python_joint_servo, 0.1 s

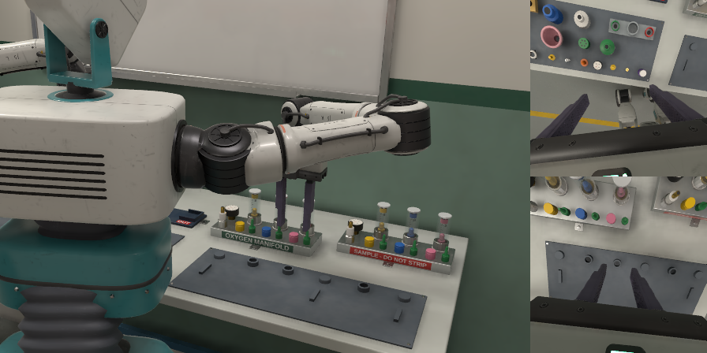R joints 115 72 -119 117 -86 82 -120, 393 -344 888, 1 0 -100, -30 -95 0, 51. L joints 104 40 -83 117 -73 99 -101, 366 141 1008, 0 0 -100, 0 -100 0, 128. Torso joints 323. Base. Camera -821 -373 1435, 94 8 -34, 9 -100 3
right.servo_j([2.002, 1.254, -2.072, 2.033, -1.501, 1.425, -2.091])
right.gripper.move(0.051)
left.servo_j([1.820, 0.706, -1.445, 2.045, -1.267, 1.735, -1.766])
left.gripper.move(0.128)
torso.move(0.323)
base.move(0.000, 0.000, 0.000)

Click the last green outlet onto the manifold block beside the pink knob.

right.servo_j([2.001, 1.257, -2.070, 2.038, -1.496, 1.430, -2.089])
